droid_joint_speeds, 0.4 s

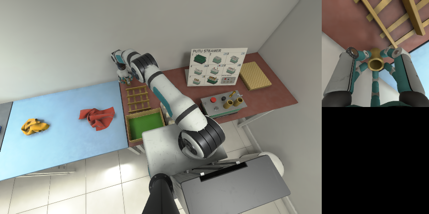R joints -22 78 47 0 55 -62, 720 265 61, 0 0 -100, 11 99 0, 45, tips 0 -30 146, 30 -10 147, 18 25 147, -18 25 147, -28 -9 147. Torso joints 812. Base. Camera 3 173 936, 41 -12 -90, -27 -96 0

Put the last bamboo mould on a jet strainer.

[0.00, 0.02, -0.03, 0.00, 0.00, 0.00, 0.86, 0.000, 0.002, 0.000, -0.002, 0.003, 0.001, -0.001, -0.004, 0.001, 0.009, -0.013, 0.000, 0.005, 0.001, -0.001, 0.000, 0.000, 0.000, 0.000]
